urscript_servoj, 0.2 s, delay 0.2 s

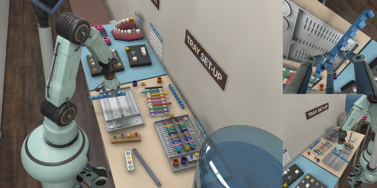R joints -45 10 136 0 22 -52, 214 264 89, 0 13 -99, -11 98 13, 29, tips 0 -7 146, 22 21 147, -26 15 147. Torso joints 272. Base. Camera 212 -934 1168, 10 73 -67, 99 -16 -2
servoj([-0.7851, 0.1791, 2.3797, -0.0011, 0.3914, -0.9037])
rq_move(203)
set_thumb([0.000, -0.007, 0.146])
set_index([0.022, 0.021, 0.147])
set_middle([-0.026, 0.015, 0.147])
set_torso([0.272])
set_base([0.000, 0.000, 0.0000])

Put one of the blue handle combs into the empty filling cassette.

servoj([-0.7765, 0.1981, 2.3458, 0.0607, 0.4371, -1.2667])
rq_move(230)
set_thumb([0.000, 0.007, 0.137])
set_index([0.023, 0.013, 0.147])
set_middle([-0.023, 0.005, 0.144])
